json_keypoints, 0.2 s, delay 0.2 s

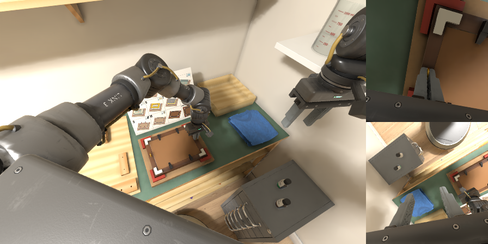R 450 -170 462, 0 0 -100, -42 91 0, 50. L 565 113 63, -1 0 -100, -69 72 1, 3. Base. Head 20 52. Camera 121 26 769, 58 21 -79, 34 -94 0
{"right": {"points": [450.5, -170.2, 581.5, 464.8, -202.3, 461.5, 435.3, -138.3, 461.5]}, "left": {"points": [565.7, 112.1, 183.1, 557.0, 121.0, 63.2, 573.2, 104.2, 63.0]}, "base": [0.0, 0.0, 0.000], "head": [0.348, 0.907]}

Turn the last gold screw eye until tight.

{"right": {"points": [450.6, -170.2, 581.5, 464.8, -202.3, 461.4, 435.3, -138.3, 461.5]}, "left": {"points": [566.0, 112.0, 182.9, 551.3, 127.1, 63.1, 579.3, 98.0, 62.8]}, "base": [0.0, 0.1, 0.000], "head": [0.347, 0.907]}
